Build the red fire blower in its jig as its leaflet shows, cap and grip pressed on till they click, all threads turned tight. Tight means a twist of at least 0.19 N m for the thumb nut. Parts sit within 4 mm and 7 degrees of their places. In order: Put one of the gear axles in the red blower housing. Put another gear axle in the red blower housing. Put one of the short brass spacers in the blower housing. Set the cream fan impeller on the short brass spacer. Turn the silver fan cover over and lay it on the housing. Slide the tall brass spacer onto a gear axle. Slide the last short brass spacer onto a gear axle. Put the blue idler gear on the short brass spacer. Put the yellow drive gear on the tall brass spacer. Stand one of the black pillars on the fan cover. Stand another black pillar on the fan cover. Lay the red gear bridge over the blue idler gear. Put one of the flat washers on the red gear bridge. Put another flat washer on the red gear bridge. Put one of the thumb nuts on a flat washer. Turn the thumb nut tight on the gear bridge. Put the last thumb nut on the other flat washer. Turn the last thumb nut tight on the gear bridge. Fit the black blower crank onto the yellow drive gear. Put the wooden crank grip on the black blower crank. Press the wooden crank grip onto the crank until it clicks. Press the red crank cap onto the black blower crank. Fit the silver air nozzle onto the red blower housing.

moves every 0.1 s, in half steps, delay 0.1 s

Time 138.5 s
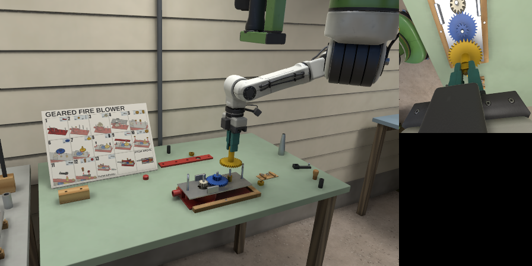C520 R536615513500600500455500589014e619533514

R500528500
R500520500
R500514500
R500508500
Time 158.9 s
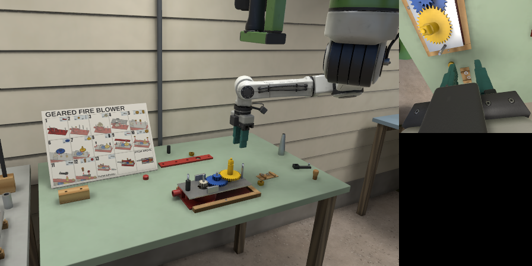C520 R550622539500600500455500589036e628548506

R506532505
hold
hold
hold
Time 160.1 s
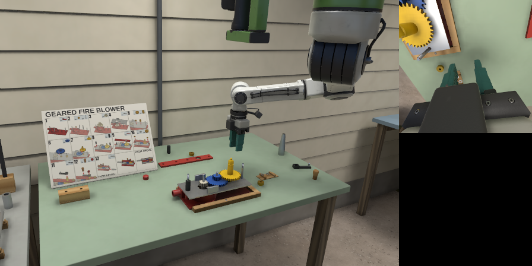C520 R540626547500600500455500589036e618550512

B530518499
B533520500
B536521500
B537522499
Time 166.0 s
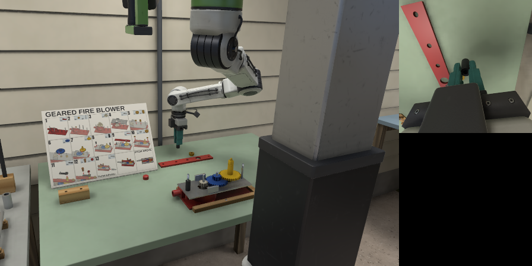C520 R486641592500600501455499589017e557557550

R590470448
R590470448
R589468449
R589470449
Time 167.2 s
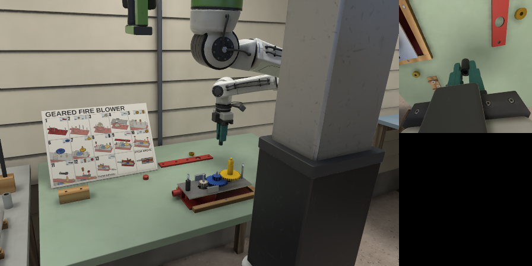C520 R530625566500600500455500589017e595541516

hold
hold
hold
B495505500
B485512500
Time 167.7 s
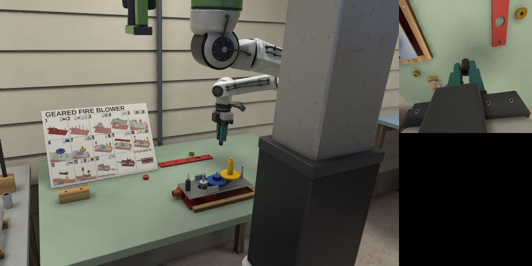C520 R530626566500600500455500589017e595541515

B476520499
B469526499
B466529499
B465529500
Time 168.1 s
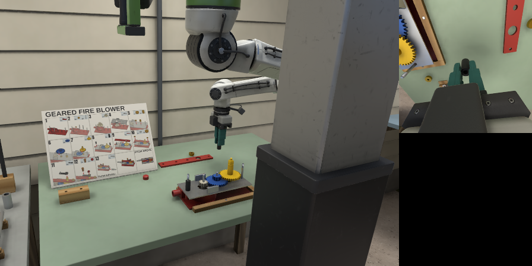C520 R526625550500600500455500589017e591541499

B467527500
B473522499
B482515499
B492507500
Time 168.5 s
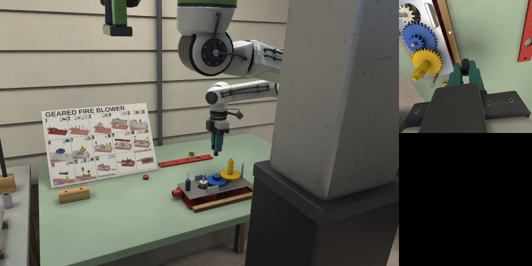C520 R523625535500600500455500589017e588541484

hold
hold
hold
hold
R518492489
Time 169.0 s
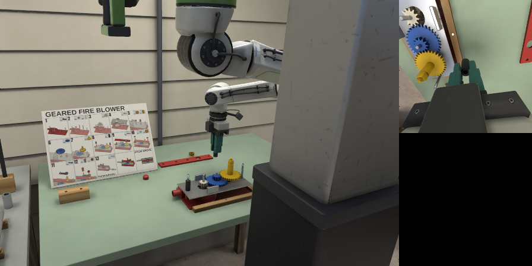C520 R523625534500600500455500589017e588541484

R540486477
R562478464
R576472457
R582470452
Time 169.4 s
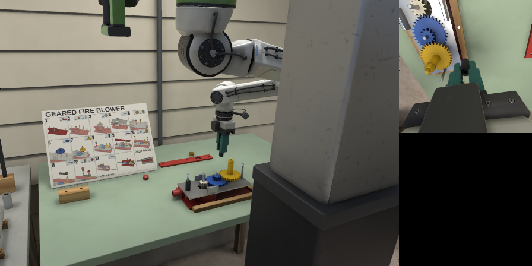C520 R532622529500600500455500589017e594535472

R579474452
R562488464
R543504477
R521508489
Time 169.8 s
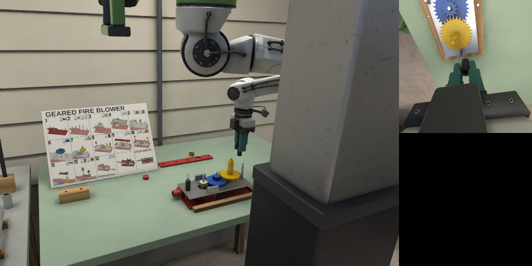C520 R547618521500600500455500589017e598528457

hold
hold
hold
R500502500
R500506500
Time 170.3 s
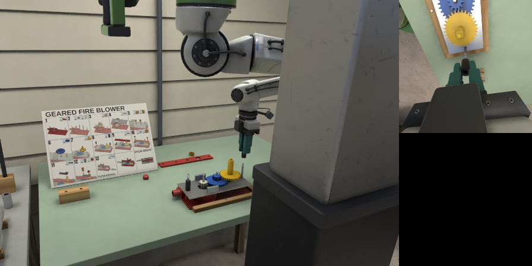C520 R549619520500600500455500589017e598529457

R500510500
R500512500
R500512500
R498512499
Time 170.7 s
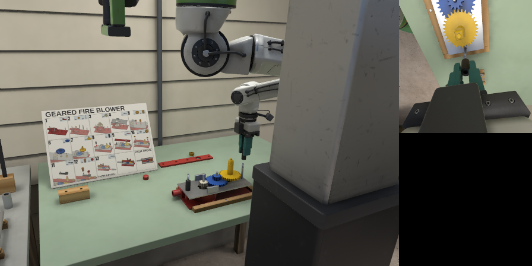C520 R549622520500600500455500589017e597530457

R500510500
R500510500
R500512500
R500512500
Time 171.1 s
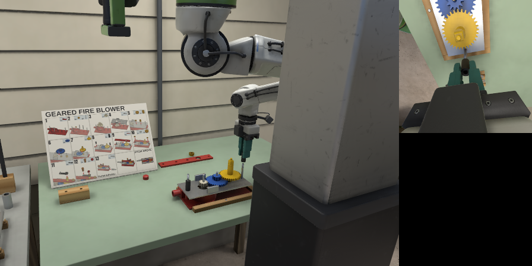C520 R549624520500600500455500589017e597532457

R500512500
R500510500
R500510500
R500510500
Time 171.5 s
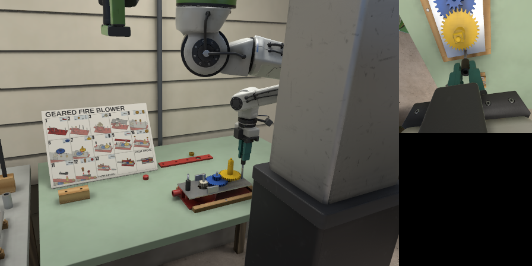C520 R549627520500600500455500589017e597534457

R500512500
R500512500
R500512500
R498512499
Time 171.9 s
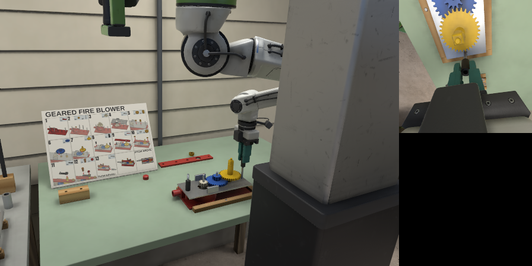C520 R549629520500600500455500589017e597536457

R498510499
R500508500
R500506500
R500502500
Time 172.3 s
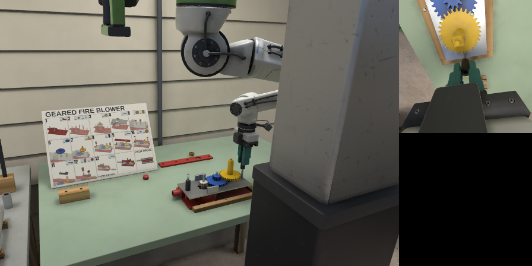C520 R549631520500600500455500589017e596537458

hold
hold
R500502500
R500514500
R500526500
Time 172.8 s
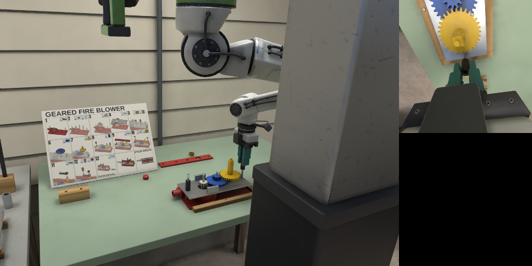C520 R549632520500600500455500589017e596538458

R500534500
R500536500
R500530500
R498522499
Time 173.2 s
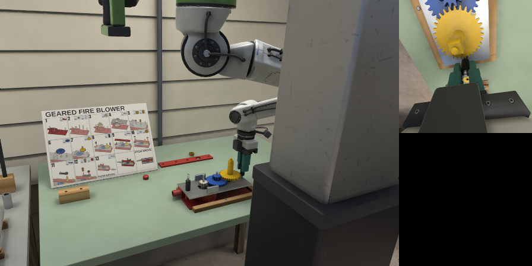C520 R549639520500600500455500589017e595543458

R500514500
R500508500
hold
hold
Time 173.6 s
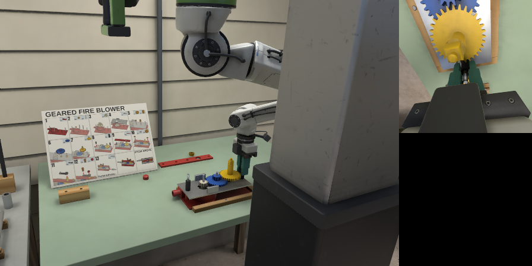C520 R549642520500600500455500589017e595545458

hold
R501500498500498500510
R501500498500498500508
R500500500500500500500
hold
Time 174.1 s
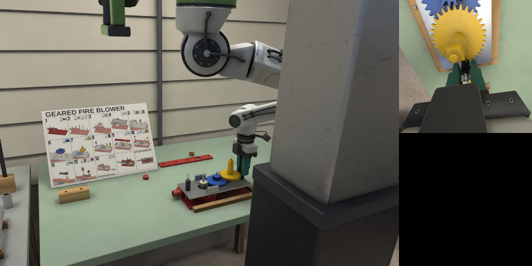C520 R549642520500600500455500589027e595544458

hold
hold
hold
hold
R500484500
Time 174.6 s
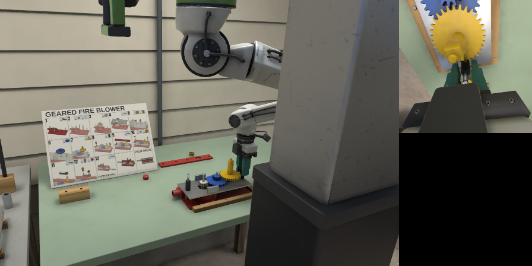C520 R549642520500600500455500589025e595545458

R500466500
R501448498
R496440505500500500535
R473444525
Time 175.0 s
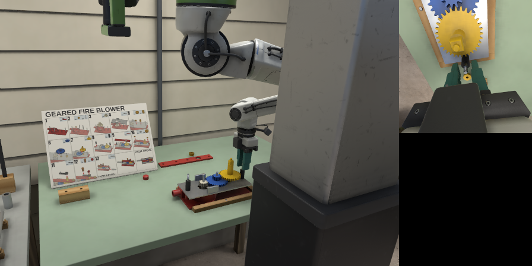C520 R549632520500600500455500589025e596538458

R448456548
R432482566
R426506574
R422520576
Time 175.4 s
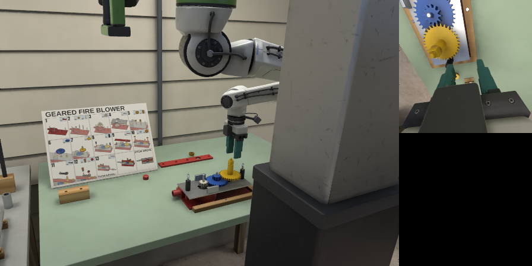C520 R534628535500600500455500589058e592539475

R420522575
R420524575
R422524576
R423526575
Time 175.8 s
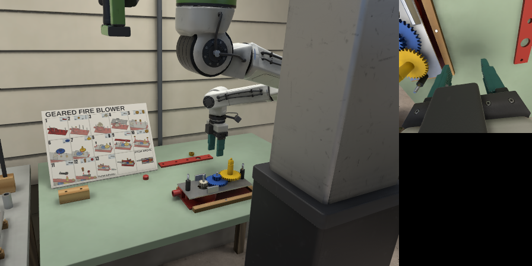C520 R517633551500600500455500589060e580547494

R423524575
R423524575
R423524575e420516572
R423524575
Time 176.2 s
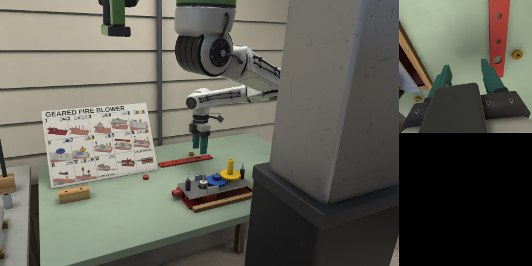C520 R503638564500600499455500589060e564552510

R427524573
R443528555
R465530533
R485520516
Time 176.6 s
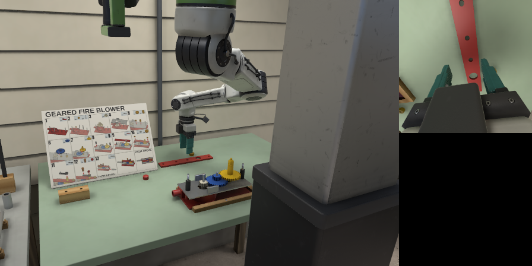C520 R490644576500600499455500589060e548556519

hold
hold
hold
R502520501
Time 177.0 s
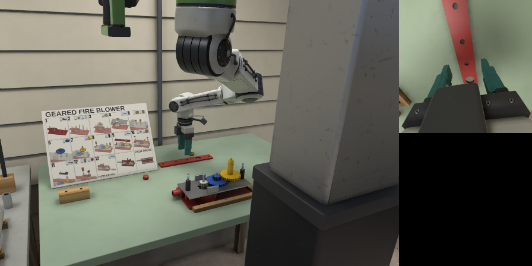C520 R490645577500600500455500589060e547557520

R502542501
R500554500
R500550500
R500536500e486512499
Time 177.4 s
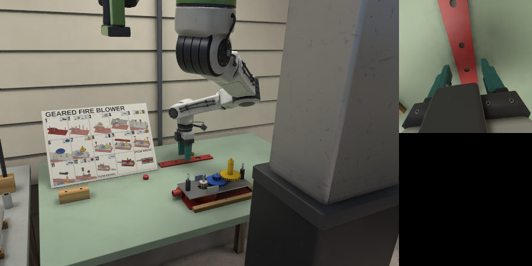C520 R490655577500600500455500589060e544562519

R498520499
hold
hold
R500498500
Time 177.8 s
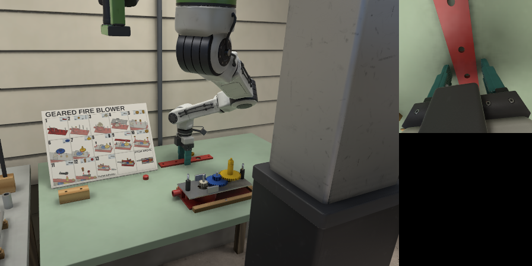C520 R490658577500600500455500589060e542563519

hold
hold
R500500500500500500470
hold
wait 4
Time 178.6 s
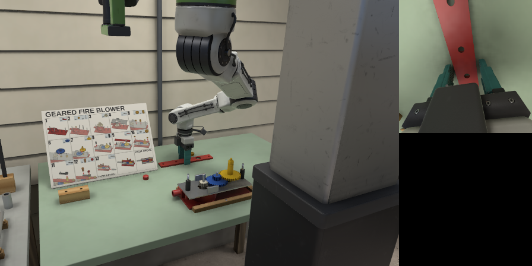C520 R490658577500600500455500589042e542563519

hold
hold
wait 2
R500484500
R500464500
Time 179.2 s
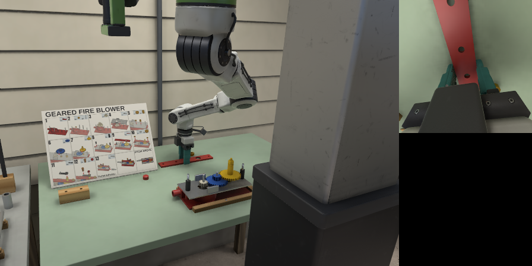C520 R490656577500600500455500589042e543562519

R500434500
R500412497
R495400494e531448509
R490402487e527446508
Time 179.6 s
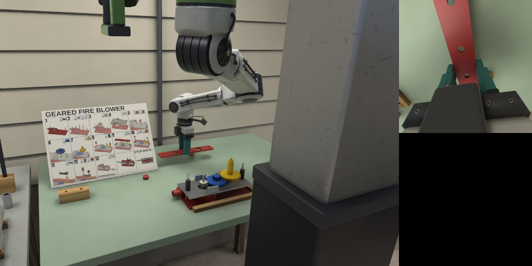C520 R489638576500600500455500589042e549554520

R477410475e521454506
R465420461e514464505
R451446445e504480505
R446468439e492494507
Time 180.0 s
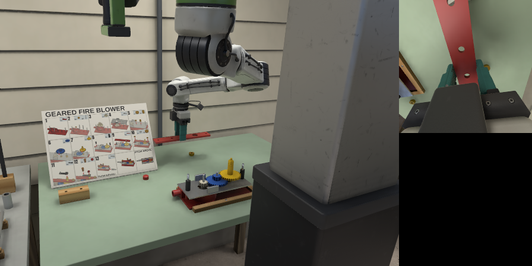C520 R483624568500600500455500589042e552547521

R453496446e489508504
R469512464
R486512482
hold
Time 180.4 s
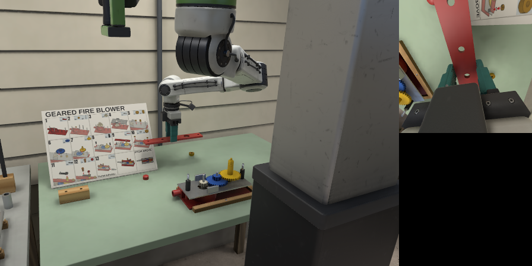C520 R475625560500600500455500589042e550549521

hold
R500498500
hold
B499499500
B495495500
R500498500 B490490500
B485484500
